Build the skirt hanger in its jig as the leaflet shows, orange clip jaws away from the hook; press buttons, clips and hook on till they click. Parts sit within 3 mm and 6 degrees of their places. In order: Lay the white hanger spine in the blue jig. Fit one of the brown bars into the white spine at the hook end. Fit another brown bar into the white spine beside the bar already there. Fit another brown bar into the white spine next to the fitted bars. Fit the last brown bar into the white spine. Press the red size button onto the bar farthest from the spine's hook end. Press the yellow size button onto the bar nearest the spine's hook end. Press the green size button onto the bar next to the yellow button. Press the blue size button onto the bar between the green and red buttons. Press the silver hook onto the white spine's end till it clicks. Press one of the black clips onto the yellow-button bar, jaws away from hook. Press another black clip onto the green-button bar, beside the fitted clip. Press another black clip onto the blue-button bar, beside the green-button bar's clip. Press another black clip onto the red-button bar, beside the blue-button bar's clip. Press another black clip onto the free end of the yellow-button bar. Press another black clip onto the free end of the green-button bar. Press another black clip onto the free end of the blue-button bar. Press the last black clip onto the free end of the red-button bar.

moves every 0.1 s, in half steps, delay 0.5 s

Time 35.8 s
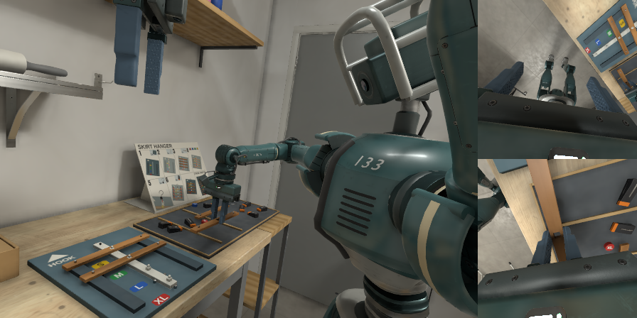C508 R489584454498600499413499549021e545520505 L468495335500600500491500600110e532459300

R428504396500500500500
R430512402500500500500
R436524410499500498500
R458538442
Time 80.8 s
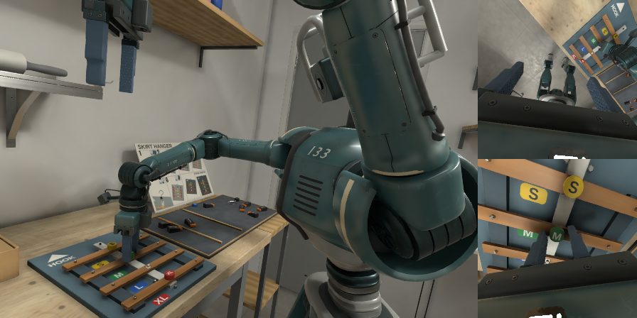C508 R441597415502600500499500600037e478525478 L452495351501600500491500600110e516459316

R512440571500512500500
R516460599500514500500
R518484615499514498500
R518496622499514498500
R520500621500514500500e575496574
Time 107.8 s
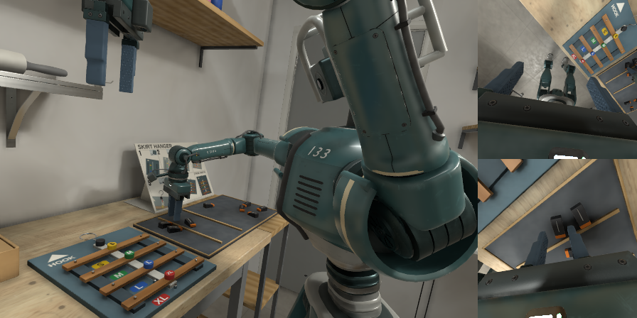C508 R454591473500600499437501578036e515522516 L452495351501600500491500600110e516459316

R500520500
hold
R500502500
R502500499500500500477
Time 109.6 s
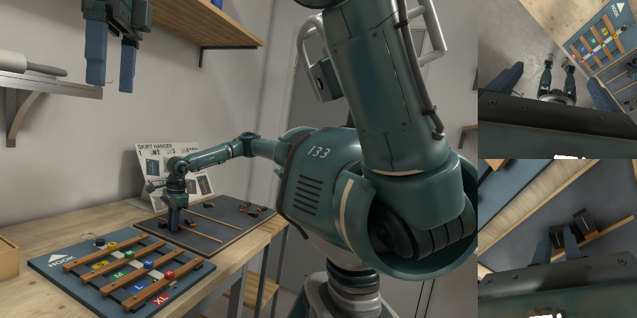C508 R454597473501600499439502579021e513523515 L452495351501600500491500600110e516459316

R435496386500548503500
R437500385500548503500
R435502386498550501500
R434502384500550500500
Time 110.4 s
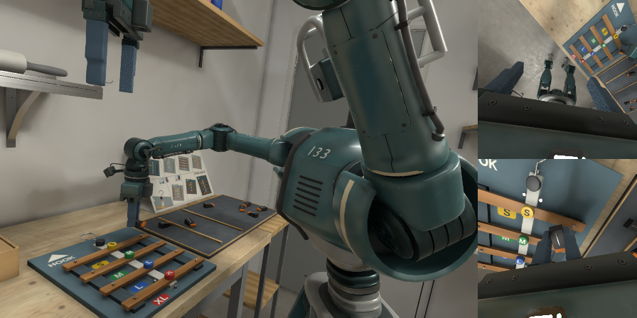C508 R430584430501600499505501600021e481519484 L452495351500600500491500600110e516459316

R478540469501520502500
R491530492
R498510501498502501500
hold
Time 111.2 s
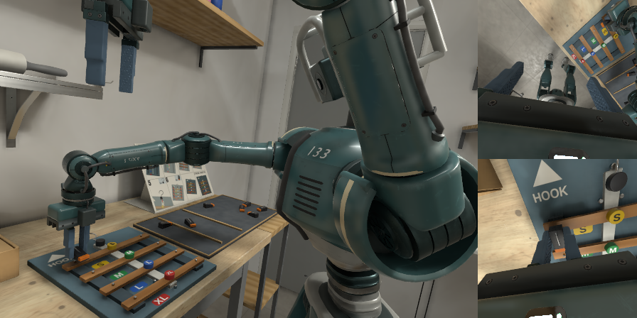C508 R413592401500600499549500587021e471526448 L452495351501600500491500600110e516459316

R500516500
R501530502
R500542500
R500540500
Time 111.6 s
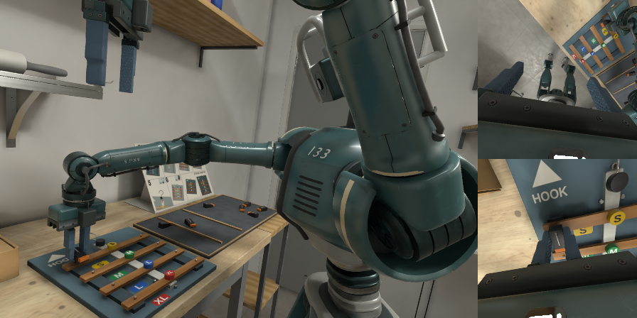C508 R413594401501600499548500588021e471527447 L452495351501600500491500600110e516459316

hold
hold
hold
R501520502
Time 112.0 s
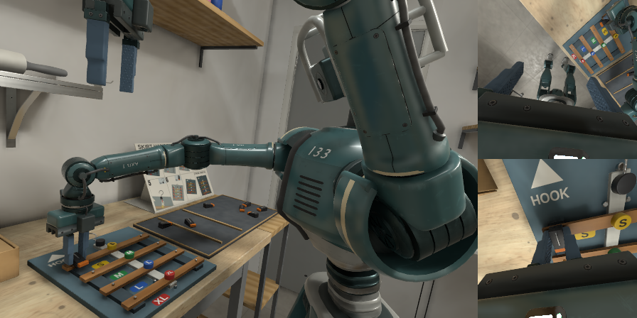C508 R413596401501600499548500588021e471529446 L453495351500600500491500600110e516459316

R501504502
R500500500
R500500500500500500514
hold
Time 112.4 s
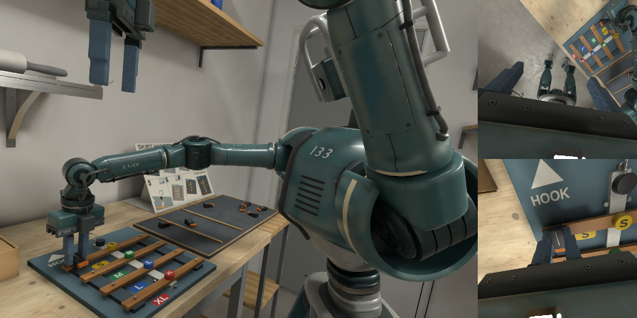C508 R413596401501600499548500588021e471529446 L453495351500600500491500600110e516459316

hold
hold
hold
hold
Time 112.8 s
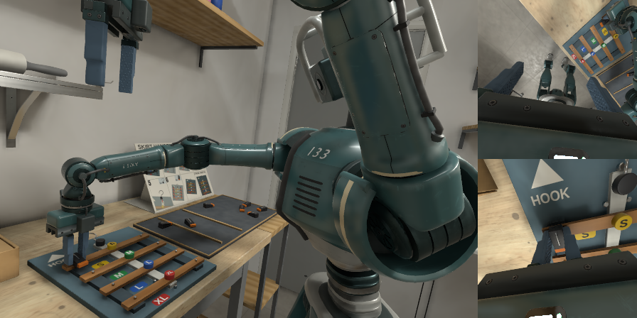C508 R413596401501600499548501588028e471528447 L453495351501600500491500600110e516459316

R501476502
R503454510500494500500
R517446545500472500500
R533452583500452500500
R543472608500442500500
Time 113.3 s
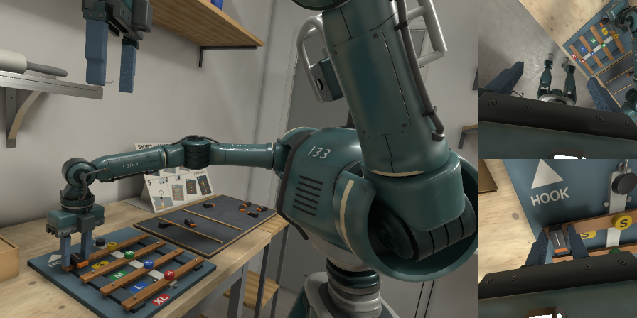C508 R413596401501600499548500588035e471528447 L452495351501600500491500600110e516459316

R549490619500436500500e538482625
R549498619500436500500 Le500500500
R549502619502436499500
R549504619502436499500e562498596
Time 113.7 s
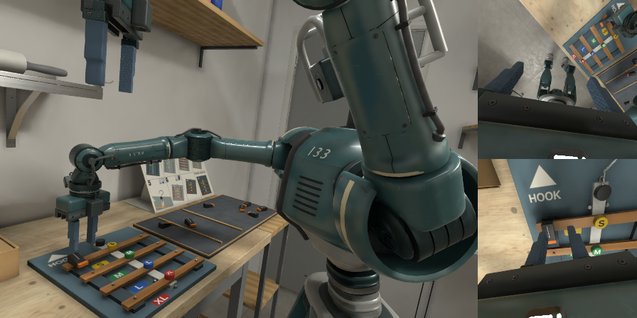C508 R418585414500600499524501597035e472522461 L452495351501600500491500600110e516459316

R547498620500436500500e571492592 Le500498500
R549500619500436500500e577498584
R549504619502434499500e580502575
R546508616500436497500
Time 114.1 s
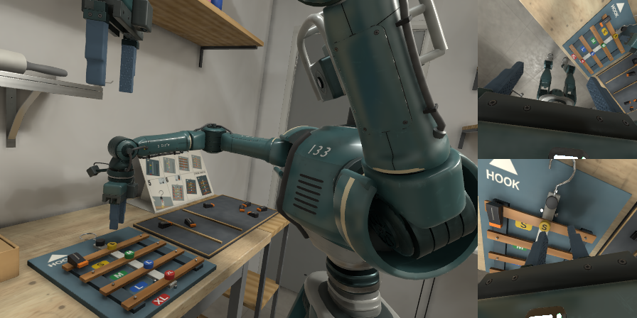C508 R427585437500600500482500598035e483520487 L452495351501600500491500600110e516459316

R543514608499442498500
R530526575500456500500
R515534536502474499500
R505524514502488499500
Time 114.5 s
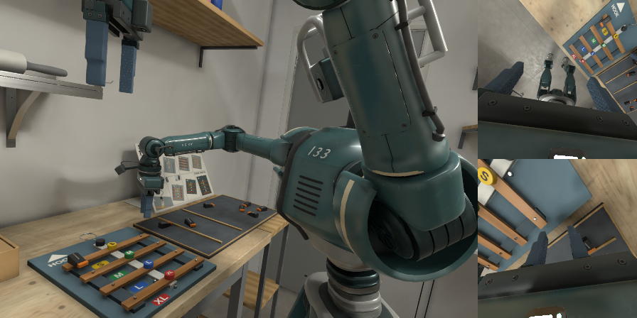C508 R439585466500600499433500574035e500519506 L452495351501600500491500600110e516459316

hold
R500502500
hold
hold
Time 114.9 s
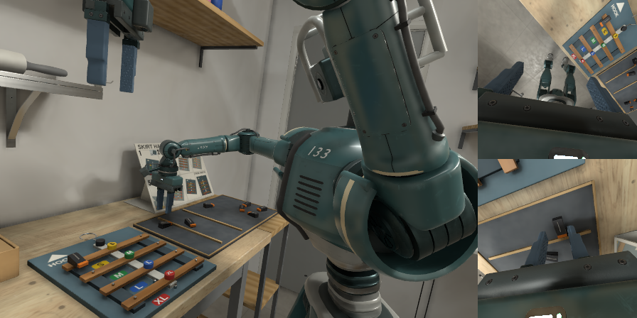C508 R445590480500600499415501553035e511522513 L453495351501600500491500600110e516459316

hold
R499518498
R500538497
R500546497
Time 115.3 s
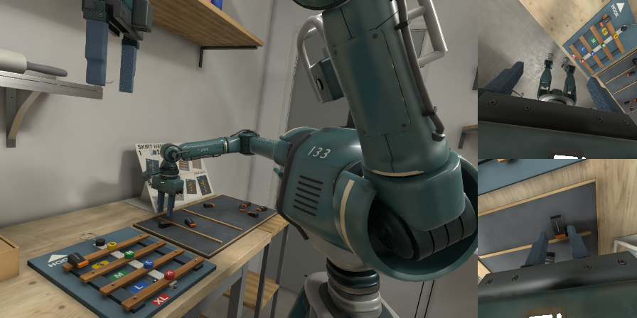C508 R445591480500600499415501552035e511522513 L452495351501600500491500600110e516459316

R499540498
R498530501
R498518501
R500508500
hold
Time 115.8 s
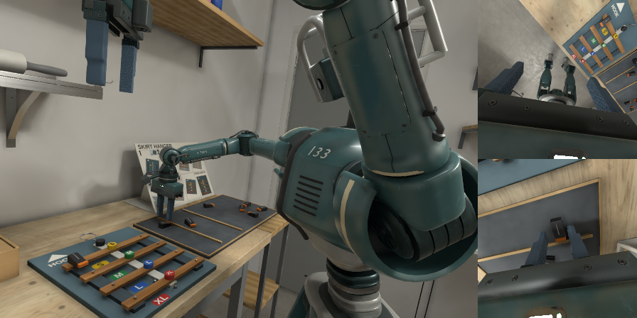C508 R445596480501600499415501552035e510524513 L452495351501600500491500600110e516459316

hold
R500500500500500500477
hold
hold
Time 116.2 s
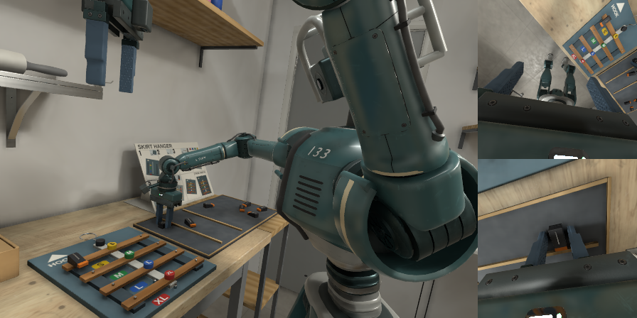C508 R444602480500600499415501552035e509525512 L452495351501600500491500600110e516459316

hold
hold
hold
hold
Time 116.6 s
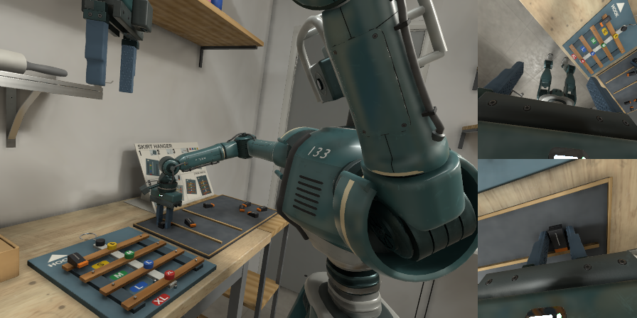C508 R444602480500600499415501552022e509525512 L452495351501600500491500600110e516459316

hold
R500478500
R499452496500506500500
R495430474500522500500
R491422449502540499500
R484440417502550499500e458476472
R480470392500554500500e440484458
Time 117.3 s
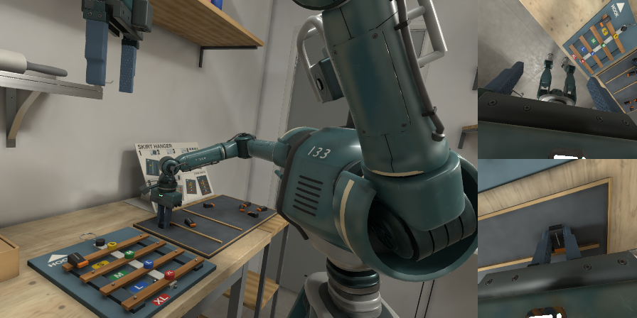C508 R444602480501600499415501552021e509525512 L452495351501600500491500600110e516459316

R479490380498556501500e435490449
R477498379498558501500
R477500379500556500500
R477500379497556500500
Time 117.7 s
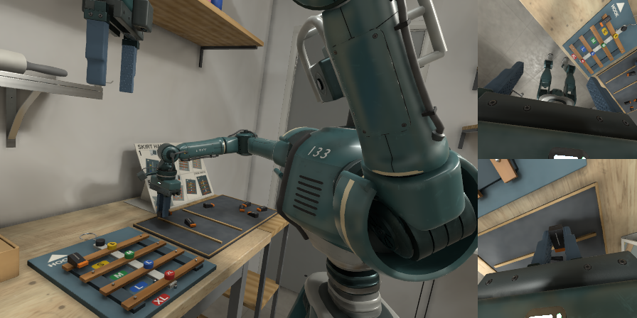C508 R443587472500600499428500569021e505520510 L453495351501600500491500600110e516459316

R479500380498556501500
R479500380500556500500
R479500380500556500500e451498404
R477502381498556501500e459500401
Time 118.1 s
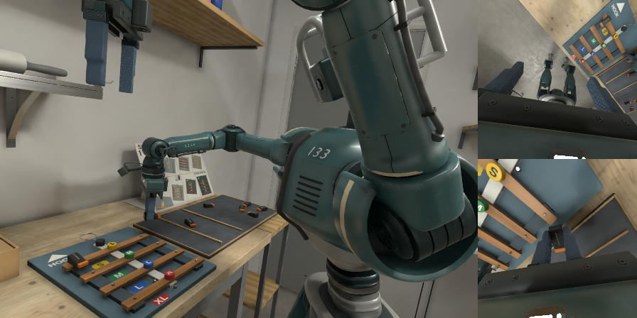C508 R438584442500600500468500595021e489519496 L452495351501600500491500600110e516459316

R478510383498556501500e466504397
R482520395498552501500 Le500500500
R488532431500536500500
R492540470500520500500
